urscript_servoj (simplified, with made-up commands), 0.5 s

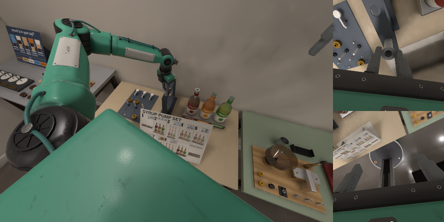R joints 136 33 -102 100 -50 98 -115, 486 -125 710, 0 0 -100, 0 -100 0, 110. L joints 98 58 -119 98 92 -68 23, 581 376 284, 0 -1 -100, -28 -96 1, 27. Torso joints 771. Base. Head 35 54. Camera 115 43 831, 47 33 -82, 57 -82 0
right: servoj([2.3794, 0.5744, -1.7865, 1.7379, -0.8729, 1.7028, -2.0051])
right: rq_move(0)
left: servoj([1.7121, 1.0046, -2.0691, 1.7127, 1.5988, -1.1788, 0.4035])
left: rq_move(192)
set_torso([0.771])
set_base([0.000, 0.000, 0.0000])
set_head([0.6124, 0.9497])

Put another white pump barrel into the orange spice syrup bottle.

right: servoj([2.3810, 0.5735, -1.7856, 1.7352, -0.8713, 1.7053, -2.0059])
left: servoj([1.8647, 1.0416, -2.0201, 1.7548, 1.6882, -1.3475, 0.3875])
left: rq_move(255)
set_torso([0.769])
set_base([0.000, 0.000, 0.0002])
